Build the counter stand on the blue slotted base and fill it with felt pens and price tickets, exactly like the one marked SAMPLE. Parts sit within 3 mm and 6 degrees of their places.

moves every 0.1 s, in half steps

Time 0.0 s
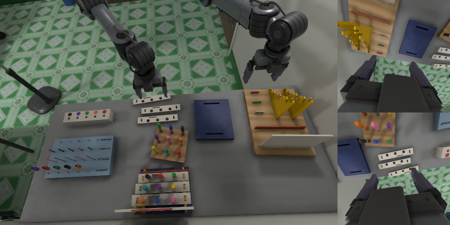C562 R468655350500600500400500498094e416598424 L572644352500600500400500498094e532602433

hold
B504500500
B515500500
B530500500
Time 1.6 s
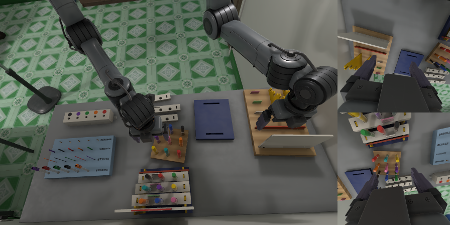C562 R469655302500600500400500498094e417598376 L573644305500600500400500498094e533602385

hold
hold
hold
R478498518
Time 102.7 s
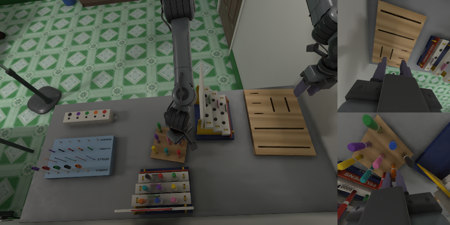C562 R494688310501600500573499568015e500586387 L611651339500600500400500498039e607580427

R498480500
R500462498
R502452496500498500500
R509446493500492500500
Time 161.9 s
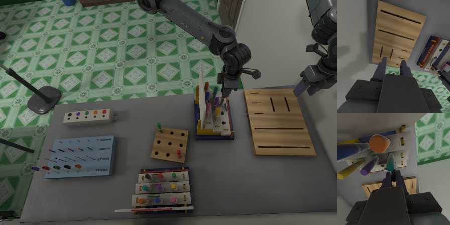C562 R546671356501600500504500600015e477585406 L611651339500600500400500498039e607580427

R500516500
R500520502
R502520502
R500514500
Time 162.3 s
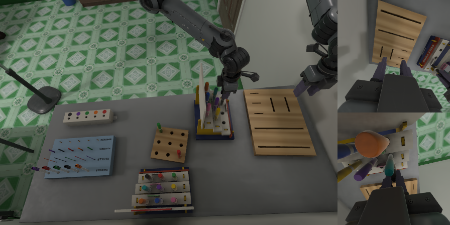C562 R546675356500600500504500600015e479586406 L611651339500600500400500498039e607580427

hold
R500500500
hold
R500500500500500500517
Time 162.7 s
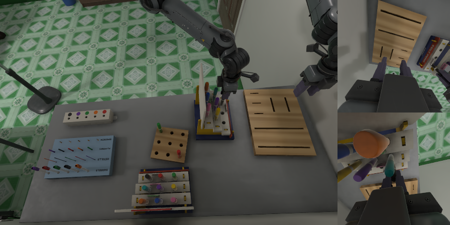C562 R546675356500600500504500600015e479586406 L611651339500600500400500498039e607580427

hold
hold
hold
hold
hold
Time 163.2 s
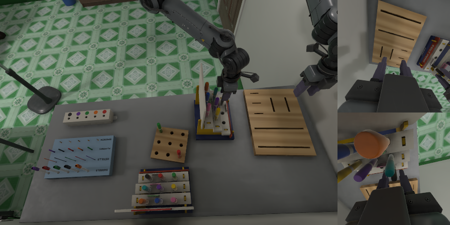C562 R546675356501600500504500600032e479586406 L611651339500600500400500498039e607580427

R500496500
R500478500
R498456496
R499446476
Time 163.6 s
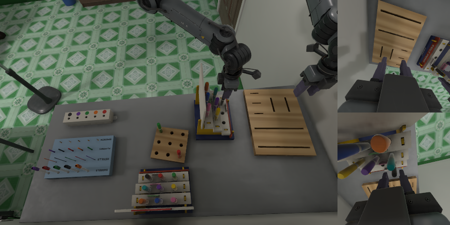C562 R546668355501600500504500600032e477585406 L611651339500600500400500498039e607580427

R502446452
R498448429502500502500
R492448416502500504500
R483456405500500504500
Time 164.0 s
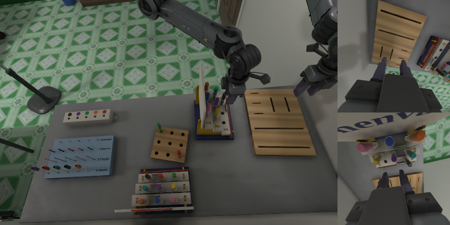C562 R544657339499600501504499600032e479587399 L611651339500600500400500498039e607580427

R475468404500500504500
R467490406
R463508403500500504500
R459522407
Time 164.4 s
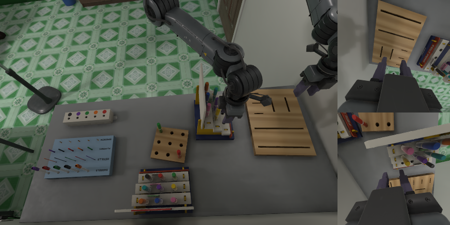C562 R537656317496600501504499600032e485587390 L611651339500600500400500498039e607580427

R454528410
R441528421
R430526429500500498500
R417532448498500498500
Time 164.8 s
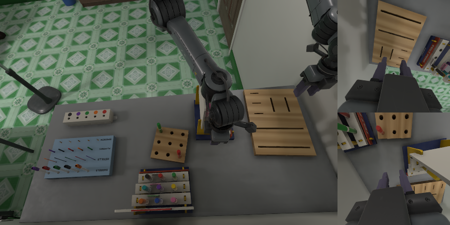C562 R523662300497600501504499600032e490587382 L611651338500600500400500498039e607580427

R413540468498500496500e489500495
R407548483498500496500
R408548491
R416546498498500498500
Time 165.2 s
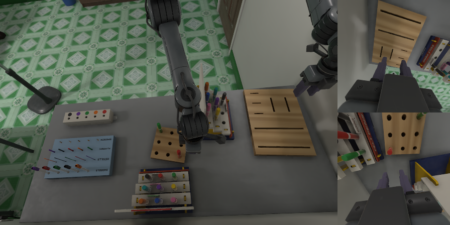C562 R503673297500600500504500600032e488587381 L611651339500600500400500498039e607580427

R426542499
R444532497
R464518498500500500500
R482508500
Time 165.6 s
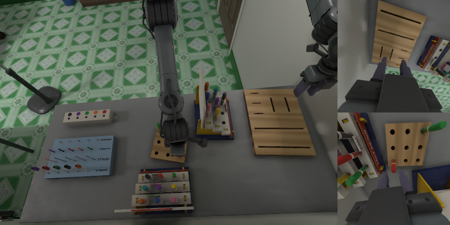C562 R492679297501600500504500600032e485586379 L611651338500600500400500498039e607580427

hold
hold
hold
hold
R500520500
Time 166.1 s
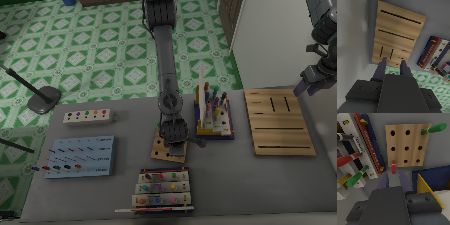C562 R491679297500600500504500600032e485586379 L611651339500600500400500498039e607580427

R498538500
R500540500
R500532500
R500518500
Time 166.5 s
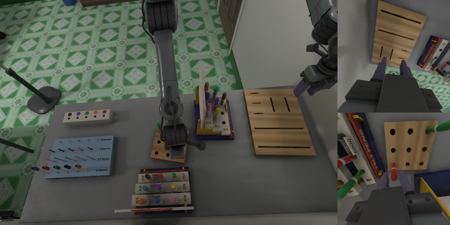C562 R491687297500600500504500600032e486586374 L611651339500600500400500498039e607580427

R500506500
hold
R500500500500500500468
hold
hold
